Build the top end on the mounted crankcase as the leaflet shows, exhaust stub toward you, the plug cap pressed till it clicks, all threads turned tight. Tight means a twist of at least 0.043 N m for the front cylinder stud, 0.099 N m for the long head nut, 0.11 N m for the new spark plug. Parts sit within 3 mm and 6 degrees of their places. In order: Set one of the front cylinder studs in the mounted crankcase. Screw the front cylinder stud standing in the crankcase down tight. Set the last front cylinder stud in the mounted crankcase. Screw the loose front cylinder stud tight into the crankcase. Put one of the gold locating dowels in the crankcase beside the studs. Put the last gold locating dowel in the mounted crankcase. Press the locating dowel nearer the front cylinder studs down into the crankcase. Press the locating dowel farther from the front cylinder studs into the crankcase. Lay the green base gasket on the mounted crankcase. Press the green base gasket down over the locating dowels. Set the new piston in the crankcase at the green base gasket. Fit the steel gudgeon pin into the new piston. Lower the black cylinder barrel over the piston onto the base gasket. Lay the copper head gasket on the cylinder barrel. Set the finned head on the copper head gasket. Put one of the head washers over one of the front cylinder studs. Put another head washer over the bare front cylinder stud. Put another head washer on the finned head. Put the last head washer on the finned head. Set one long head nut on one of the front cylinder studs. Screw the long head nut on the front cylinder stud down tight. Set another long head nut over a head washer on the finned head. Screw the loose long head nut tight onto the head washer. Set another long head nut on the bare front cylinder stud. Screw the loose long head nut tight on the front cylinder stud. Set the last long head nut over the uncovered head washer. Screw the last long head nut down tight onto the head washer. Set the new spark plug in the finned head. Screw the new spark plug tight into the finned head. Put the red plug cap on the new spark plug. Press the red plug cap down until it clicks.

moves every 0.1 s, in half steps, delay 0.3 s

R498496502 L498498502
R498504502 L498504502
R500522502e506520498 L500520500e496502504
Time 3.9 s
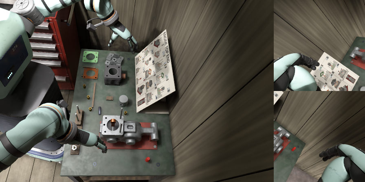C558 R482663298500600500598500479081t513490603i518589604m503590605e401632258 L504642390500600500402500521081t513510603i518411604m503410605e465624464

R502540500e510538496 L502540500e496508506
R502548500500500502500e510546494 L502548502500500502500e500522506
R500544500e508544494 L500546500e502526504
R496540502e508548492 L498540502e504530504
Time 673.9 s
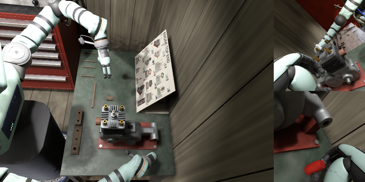C558 R547748305500600500585500552004t515526590i515549592m506536556e464697256 L488677382508598481461521590031t513482605i520439605m505439605e424656459

R457396525500490500500m500501498
R453392528500488500500t501507497i501494496
R452392530499488502500
R452392531501488503500m500501499e508442492
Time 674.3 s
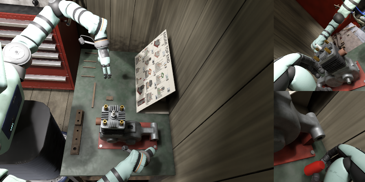C558 R541731309501600500582499557004t514526591i516548592m506537554e464691249 L488676382508598481461521590031t513482605i520439605m505439605e424656459

R452392530501488503500
R451390529499488502500
R451390529500488500500
R451392529502488501500
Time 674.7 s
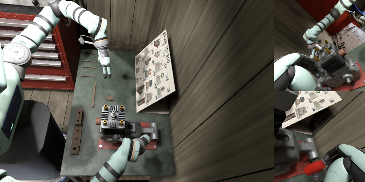C558 R531708316500600500577500564005t515526591i515548592m506538553e465679246 L488677382508598481461521590031t513482605i520439605m505439605e424656459

R452392530501488503500i501495498
R452390530499488502500t500503499i500497500
R452394530500488500500t499501502i499500503m499499510
R465434520t499502502
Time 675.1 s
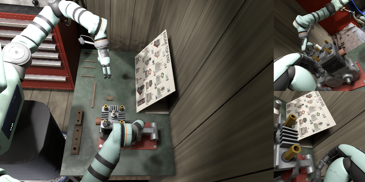C558 R521685322500600500571500570000t515532588i516543589m506538552e466665248 L488677382508598481461521590031t513482605i520439605m505439605e424656459

Rt500503502i500500502
R496496498t500504501
Rt500501500m500500501
Rt500502498i500496498m500500499
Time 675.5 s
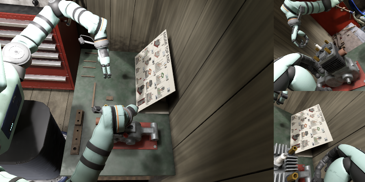C558 R514671327500600500567500574000t515533590i516543592m505537561e466657251 L487676383508598481461521590031t513482605i520439605m505439605e424656459

Rm500500498
R502514490503496499500t500500499i500499499
R515540476506492496500t500493501i499509500m501500500
R527568462509486495500t499485501i498518500m500500502
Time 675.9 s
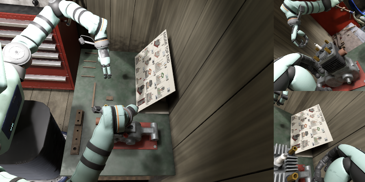C558 R514671327500600500567500574000t514533590i516542592m505537561e466657251 L488677382508598481461521590031t513482605i520439605m505439605e424656459

R534588452509482493500t499484501i497519500
R538598447512480492500i498513500
R538600447513480490500t500494499
R531586454510484491500t500498499
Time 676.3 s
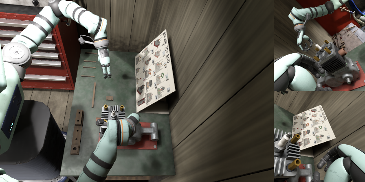C558 R520685320503600506559494580013t514522591i514557592m505537562e465670244 L488677382508598481461521590031t513482605i520439605m505439605e424656459

R522566464507488494500
R513540480504492495500
R505514493
hold
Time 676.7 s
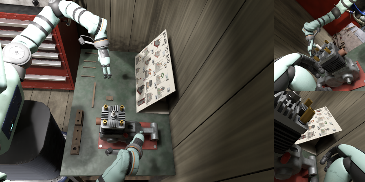C558 R528704311507599514548484586021t513516590i513562592m505537562e461686239 L488676382508598481461521590031t513482605i520439605m505439605e424656459

R496496498500500500500
hold
hold
R497498503501498503500i500499500
